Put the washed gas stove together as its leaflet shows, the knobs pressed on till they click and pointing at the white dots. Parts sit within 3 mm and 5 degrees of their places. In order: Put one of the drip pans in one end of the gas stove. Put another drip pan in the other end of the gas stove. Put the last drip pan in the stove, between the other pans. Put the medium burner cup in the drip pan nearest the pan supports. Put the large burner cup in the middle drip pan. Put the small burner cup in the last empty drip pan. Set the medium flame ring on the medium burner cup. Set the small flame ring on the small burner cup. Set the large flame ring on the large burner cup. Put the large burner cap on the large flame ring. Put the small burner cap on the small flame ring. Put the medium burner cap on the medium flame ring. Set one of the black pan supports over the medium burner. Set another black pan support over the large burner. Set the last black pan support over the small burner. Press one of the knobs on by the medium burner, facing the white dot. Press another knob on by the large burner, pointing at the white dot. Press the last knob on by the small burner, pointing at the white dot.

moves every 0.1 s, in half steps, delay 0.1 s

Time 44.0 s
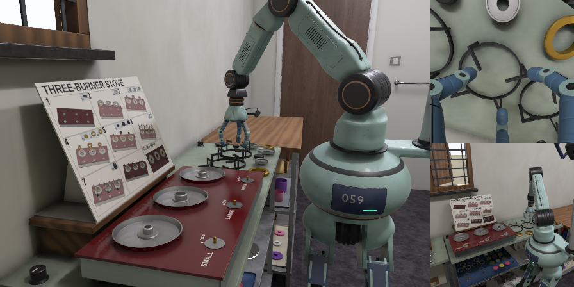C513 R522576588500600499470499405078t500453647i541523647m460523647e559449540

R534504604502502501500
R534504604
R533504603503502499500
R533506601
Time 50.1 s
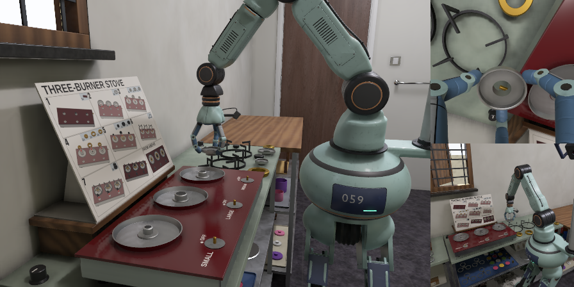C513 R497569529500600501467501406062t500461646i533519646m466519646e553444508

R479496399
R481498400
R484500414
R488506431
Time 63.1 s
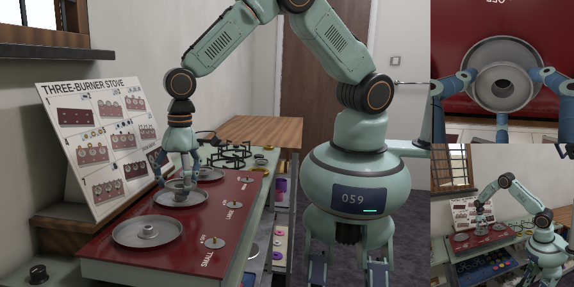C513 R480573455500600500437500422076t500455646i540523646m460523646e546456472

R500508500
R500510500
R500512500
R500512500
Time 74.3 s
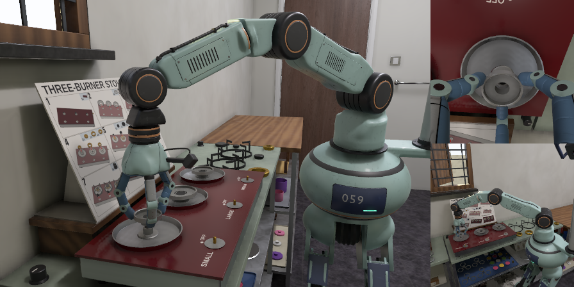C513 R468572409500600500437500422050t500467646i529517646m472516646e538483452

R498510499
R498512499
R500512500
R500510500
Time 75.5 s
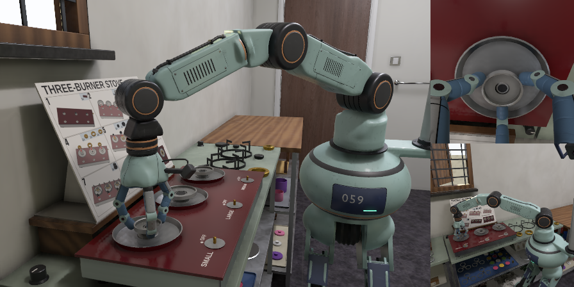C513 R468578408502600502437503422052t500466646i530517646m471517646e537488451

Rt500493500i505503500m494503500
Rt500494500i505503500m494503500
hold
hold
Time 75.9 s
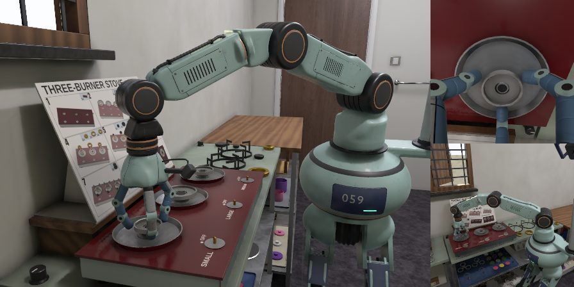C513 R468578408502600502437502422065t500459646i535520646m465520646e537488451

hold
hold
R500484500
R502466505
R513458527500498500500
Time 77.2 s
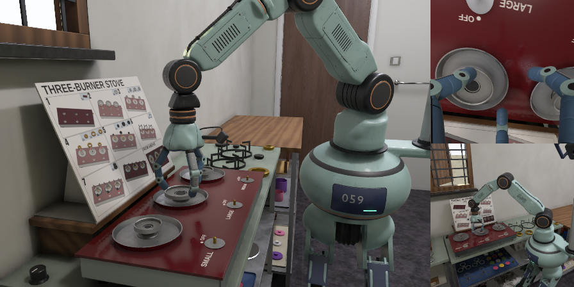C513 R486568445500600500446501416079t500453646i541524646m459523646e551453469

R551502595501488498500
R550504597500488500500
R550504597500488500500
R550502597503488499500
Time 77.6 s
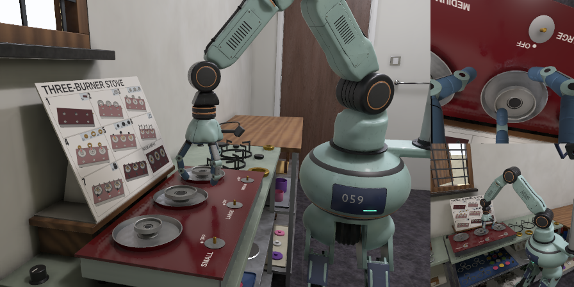C513 R497569466500600500454500411079t500453646i541524646m459523646e557444478

R550502597503488499500
R550502597501488498500
R551504595500488500500
R551504595502488501500
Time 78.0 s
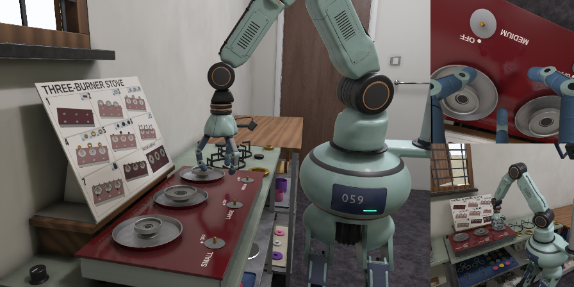C513 R508570488500600499462499407079t500453646i541524646m459523646e562439487

R550502597503490499500
R550504597503490499500
R548504596502490501500
R548510596502492501500
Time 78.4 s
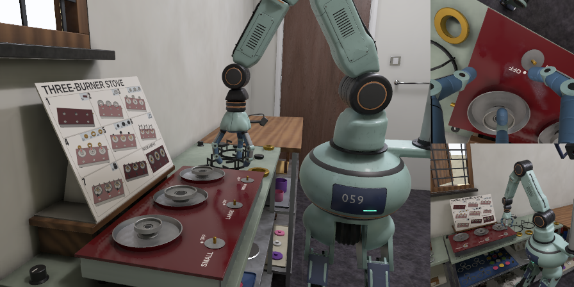C513 R519570509500600499470499405079t500453646i541524646m459523646e566435496

R549518594503492499500
R545532588501492498500
R540548580501494498500
R527562558
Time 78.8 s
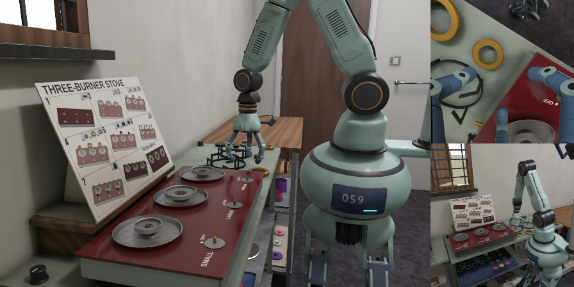C513 R528575526500600499475499403079t500453646i541524646m459523646e565436504

R517566534
R507554516
R502536505502500501500
R500516500
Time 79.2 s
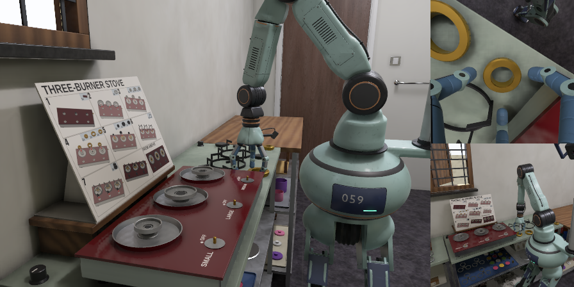C513 R531588533500600499475500403079t500453646i541524646m459523646e553444513

hold
hold
R498510499
R498522499
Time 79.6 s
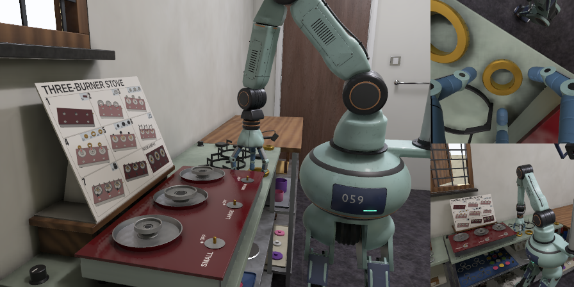C513 R531590532500600500475500403079t500453646i541524646m459523646e552445514

R500530500
R502532501t500505501i496498501m504498501
R500524500
R500516500t500505500i496498500m504498500
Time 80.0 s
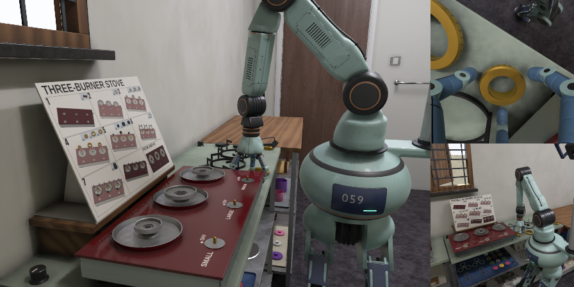C513 R531596533500600500475500403073t500456647i539522647m462522647e547449516

Rt500505500i496498500m504497500
R500502500t500505500i495497500m505497500
Rt500505500
Rt500501500i496497500m500500499
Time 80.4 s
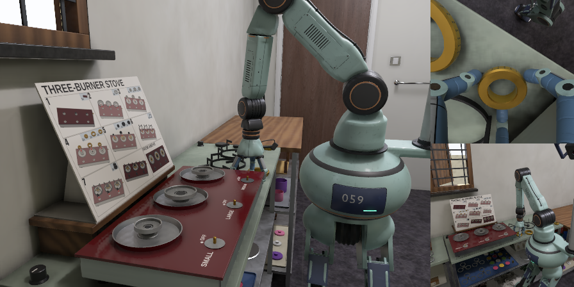C513 R531597532500600500475500403064t500461647i535520647m465520647e546450516

Rt500504499i496498499m505497499
Rt500509498i489494497m512493497
R500498500t500514496i483490495m518489495
R500484500t500514496m518489494
R501464498i483491495
R497436497
R490414492m517490495
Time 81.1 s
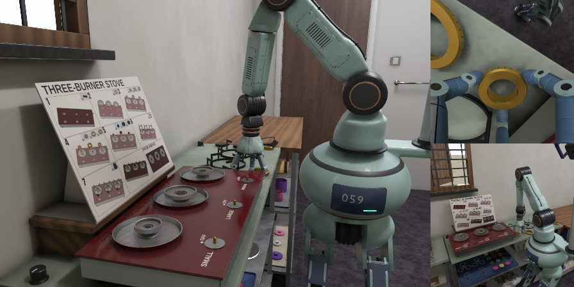C513 R531592532500600500475500403062t500462646i534519647m466519646e553444513

R472410478
R453420462
R434440448
R425460440
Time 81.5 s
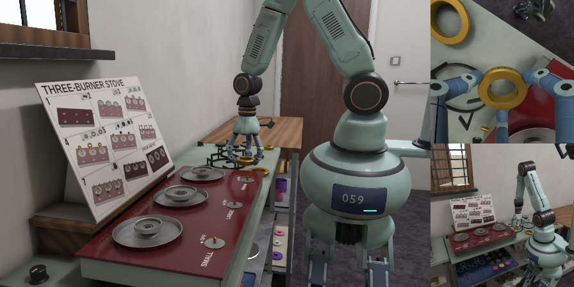C513 R525575528500600500475500403062t500462646i534520646m466519646e563437506

R418474436
R417484433
R417490433
R420494436
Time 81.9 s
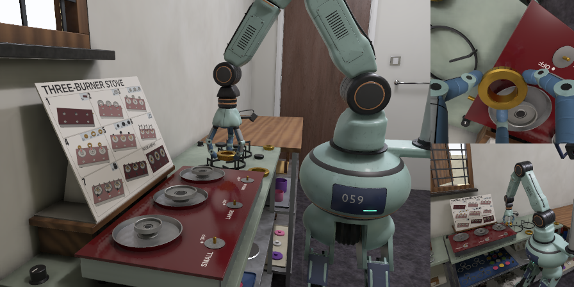C513 R506568512501600501475501403062t500462646i534520646m466519646e559439497

R429498444
R443502454
R466512472
R487520490
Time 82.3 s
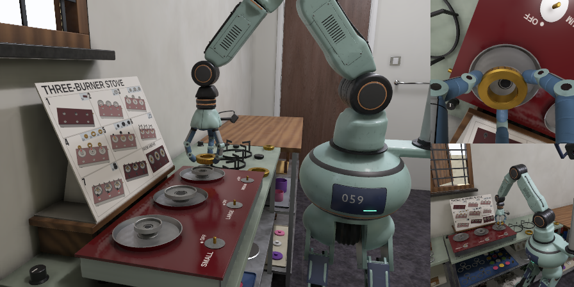C513 R492569501501600501475501403062t500462646i534520646m466519646e552444493

R498514499
hold
R502500501
hold
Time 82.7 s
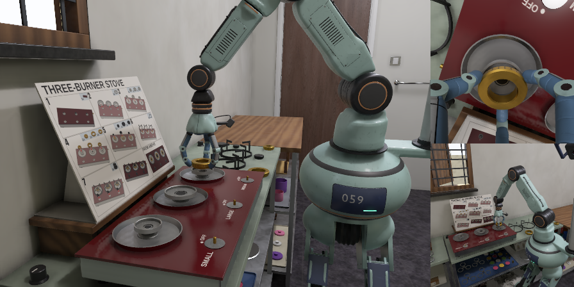C513 R491571500500600500475500403062t500462646i534520646m466519646e551445493

hold
hold
R500500500
R500502500
R499504502
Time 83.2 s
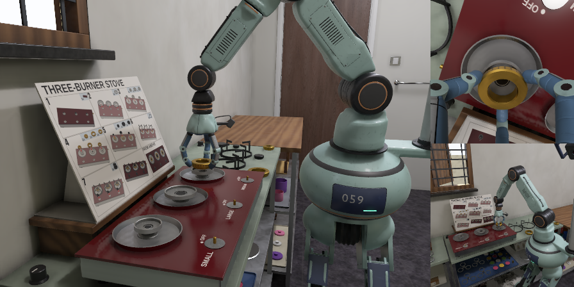C513 R491572500500600500475500403062t500462646i534520646m466519646e551445493

R499506502
R500506500
R500508500
R502508501
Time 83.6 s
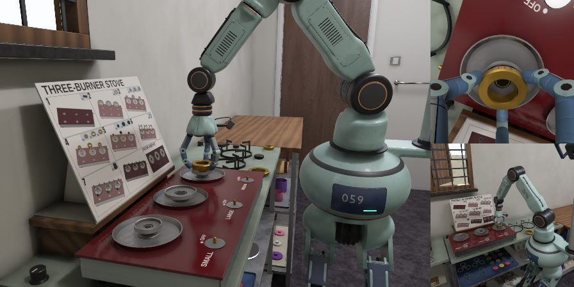C513 R491573500500600500475500403062t500462646i534520646m466519646e550446493

R500508500
R500506500
R500506500
R500504500t500507499i491495498m509495498
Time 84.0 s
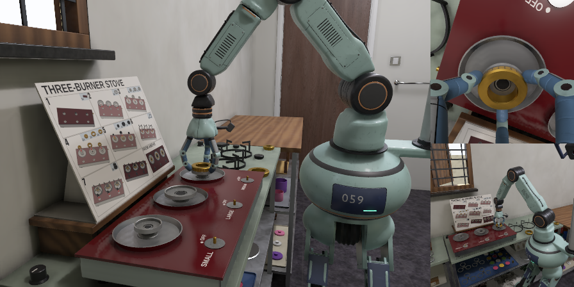C513 R491575501500600500475500403062t500462646i534520646m466519646e549447493

Rt500499500i500500501m500500501
Rt500498500i502501500m498501500
Rt500496500i504502500m497502500
Rt500492500i507504500m493504500
Ri506504500m494504500
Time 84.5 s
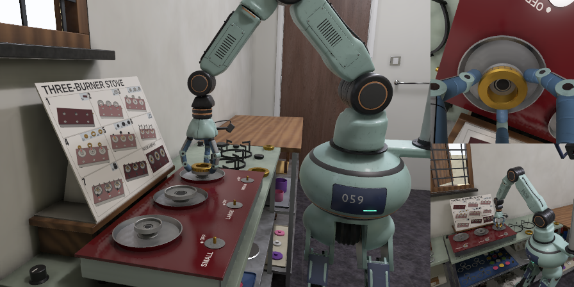C513 R491575500500600500475500403071t500457647i538522647m462522647e549447493

Ri504502500m496502500
Ri501501500
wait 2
R502484501
R505470504
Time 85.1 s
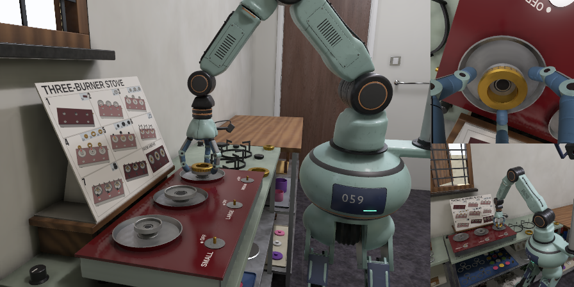C513 R491575500500600500475500403080t500452647i541524647m458524647e550447493

R515464521
R528468543
R543478566
R555494579500502500500
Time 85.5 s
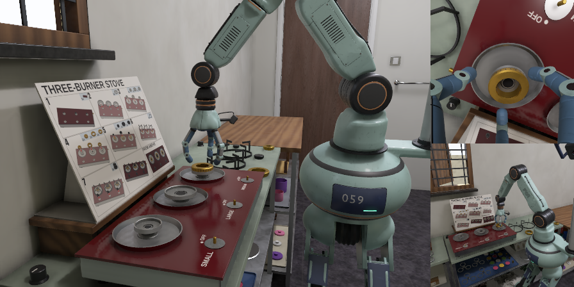C513 R495568505500600500475500403080t500452647i541524647m458524647e554443495

R556504587
R557508589501504498500
R556512588
R554514588503502499500t500505500i496497500m505498500
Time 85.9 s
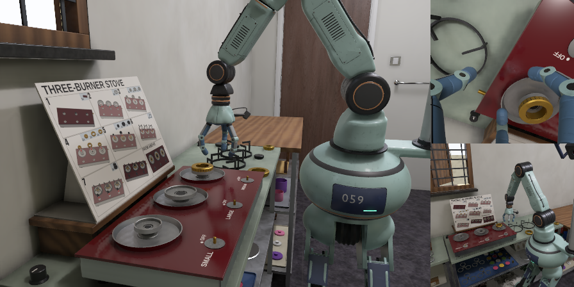C513 R508568526500600499473499404080t500452647i541524647m458524647e560439506

R553514590502504501500
R553514590t500505500i496497500
R554514592503504499500i496498499m503498499
R552512591t500507499i491495498m509495498
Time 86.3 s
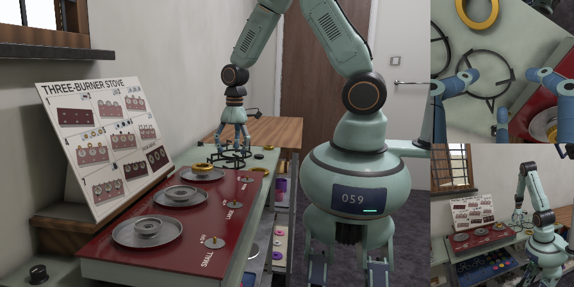C513 R518571543499600499472499404071t500457647i538522647m463522647e561438514

R548512592503504499500t500503499i496498499m504497499
R548514592t500499500i501501500m499500500
R547514594501504498500t500497501m496502501
R546514596501504498500i503502501
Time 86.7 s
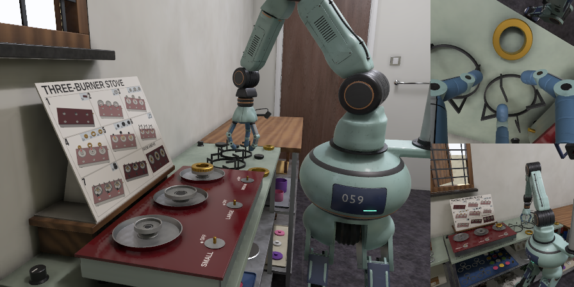C513 R530574566500600499469499405063t500460646i534519646m466519646e564441530

R544514595503504499500
R544512595503504499500
R544512595503504499500
R543514594
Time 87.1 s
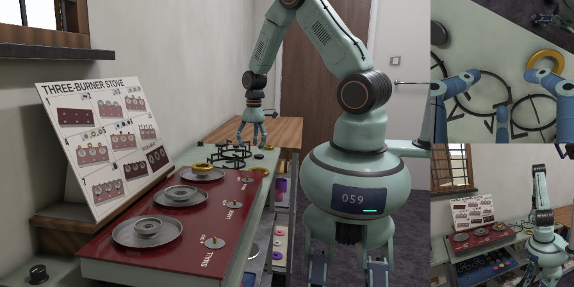C513 R540577587500600499466499406067t500459647i536521647m464521646e568445544

R542514596502504501500
R541512598
R539512597503504499500
R537514596
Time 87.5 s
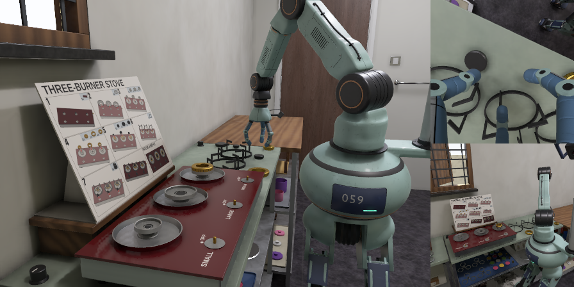C513 R549580608499600499464499407067t500459647i536521647m464521646e573452558

R537514598501504498500
R537512598
R537512598502502501500
R533512597502504501500
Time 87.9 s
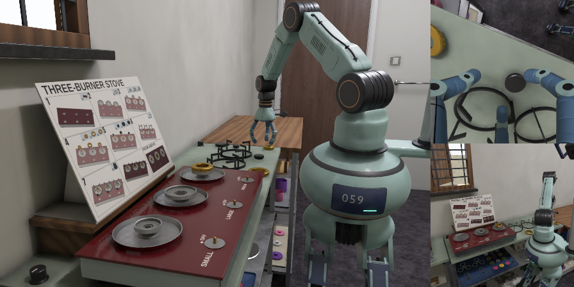C513 R557583629500600499461499408067t500459647i536521647m464521646e578462571

R532514599
R531514596503502499500
R527514586
R520512570
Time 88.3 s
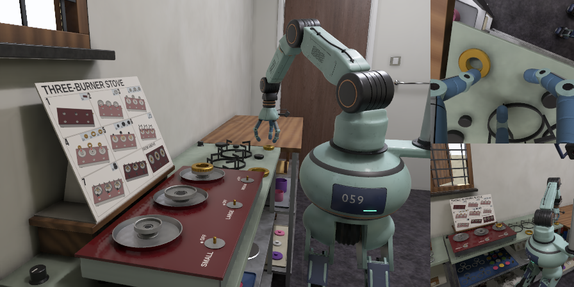C513 R563585648500600499460499408067t500459647i536521647m464521646e582472580

R512516541
R505520515502502501500
R501514503
hold
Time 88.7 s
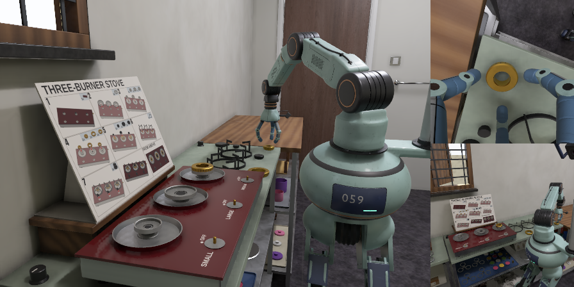C513 R566589658500600499459499409067t500459647i536521647m464521646e584482585

hold
hold
R498510499
R497520501
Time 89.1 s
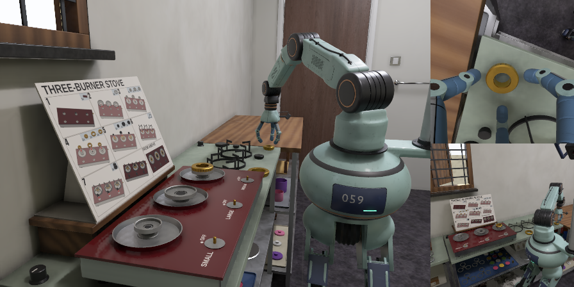C513 R566590658500600500459500409067t500459647i536521647m464521646e584482586

R497528501
R500532500t500506500i496497500m504498500
R500526500
R500514500t500506500i496497500m504498500
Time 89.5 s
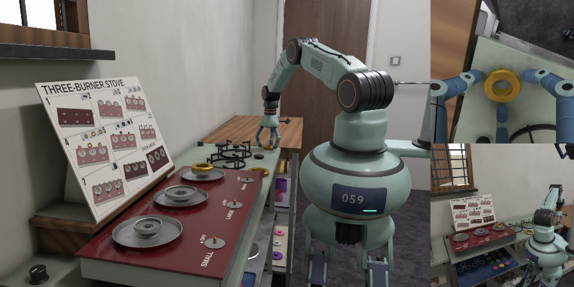C513 R566596658500600500459500409060t500463647i534519647m467519647e583486587

R500508500t500506500i495498500m504498500
Rt500506500i495498500m504498500
Rt500503500i495498500m504497500
Rt500502499i498499499m501499499
Rt500507498i492495498m507495498
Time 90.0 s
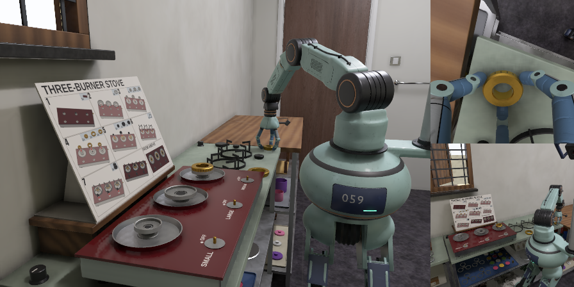C513 R566597658500600500459500409051t500468647i529517647m470517646e583487587

Rt500512496i486492495m514492495
R500496500t500515495i483490493m517490494
R501482498
R498466493
R493456467i484490494m517491494
R490452438
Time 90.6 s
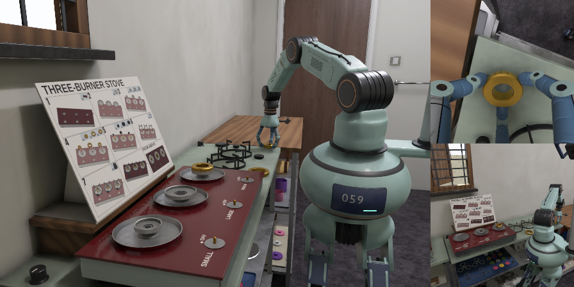C513 R565593657500600500459500409050t500469646i528517646m470517646e583480584

R484460414
R481472400
R478482391
R478486391
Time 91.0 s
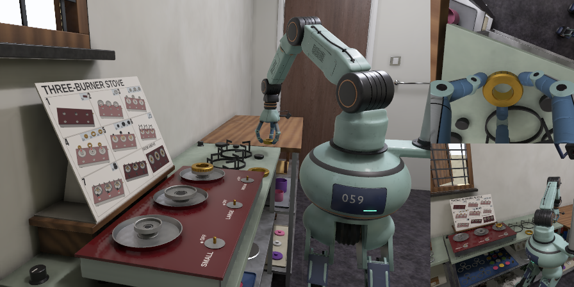C513 R562585637500600501459501409050t500469646i528517646m471517646e580463572

R477488390
R474490391
R473492393
R473490393
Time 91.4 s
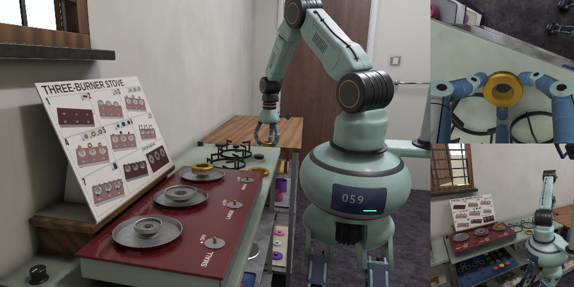C513 R558583616500600501459501409050t500469646i528517646m471517646e576454563

R471490392
R471490394
R471490394
R469490393
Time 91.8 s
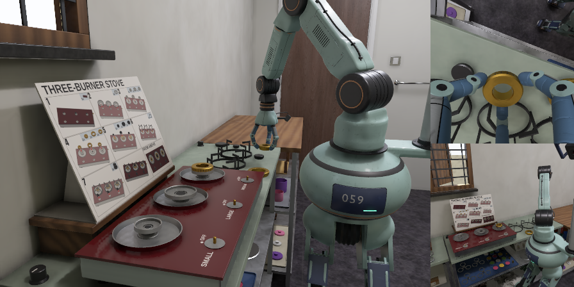C513 R552581593500600501459501409050t500469646i528517646m471517646e572446549

R467490393
R466490394
R464490394
R464490394
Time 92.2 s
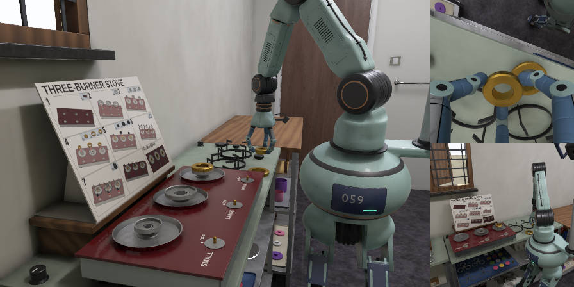C513 R545579567500600501459501409050t500469646i528517646m471517646e567439530

R464490396
R461490397
R458490398
R457490395
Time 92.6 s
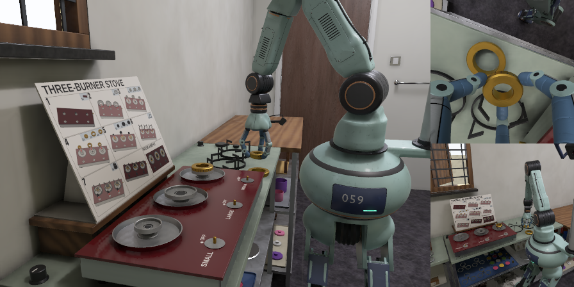C513 R537577544501600501459501409050t500469646i528517646m471517646e565436514

R457488397
R457488397
R457490397
R454490398
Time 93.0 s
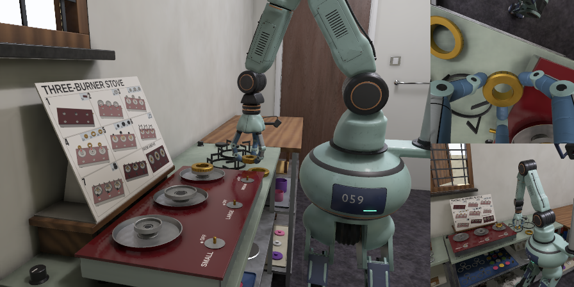C513 R529575524501600501459502409050t500469646i528517646m471517646e565435503

R452488397
R450488397
R450490399
R449490400
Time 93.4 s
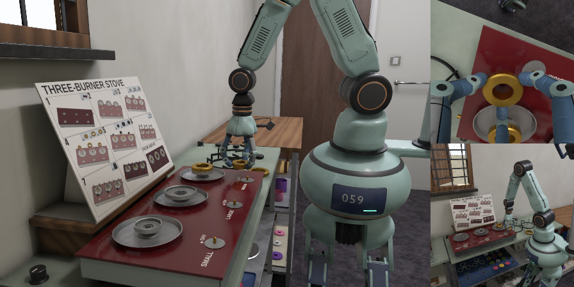C513 R519573499500600502459502409050t500469646i528517646m471517646e565437490

R448488398
R447488400496500500500
R446490402
R446490402
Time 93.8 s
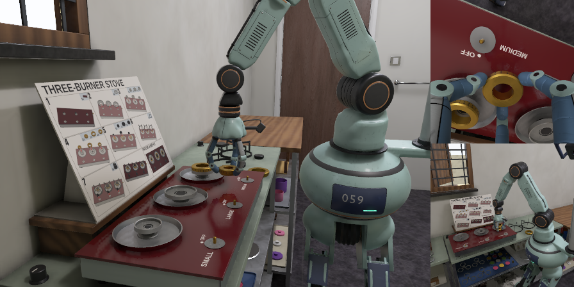C513 R510571480500600501459501409050t500469646i529517646m471517646e563439483

R446490402
R443490400
R443490405
R445490405
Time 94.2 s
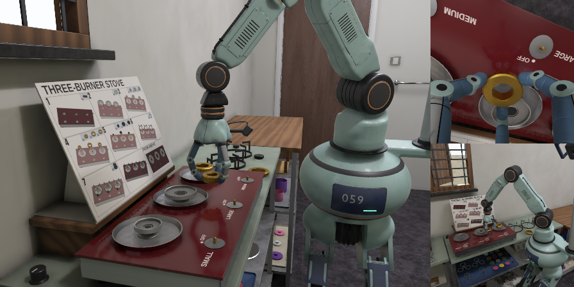C513 R497568456501600501459501409050t500469646i529517646m471517646e556447472

R443490405
R443490405
R443490405
R440492406
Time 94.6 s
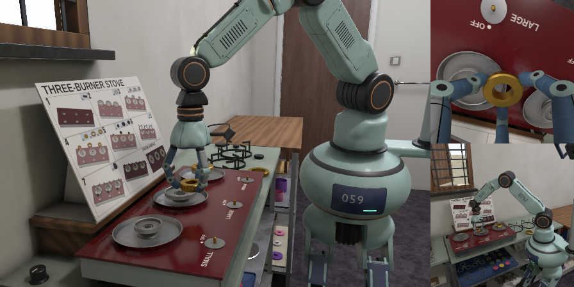C513 R486567437501600501459501409050t500469646i529517646m471517646e551454466

R440496408
R441500410
R450510425
R461518442
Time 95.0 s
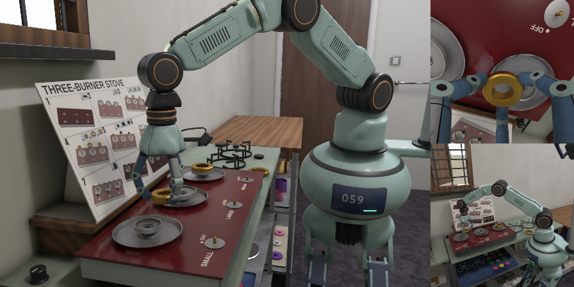C513 R472566415501600501459501409050t500469646i529517646m471517646e541475455

R477524465
R490526487
R498516499
hold
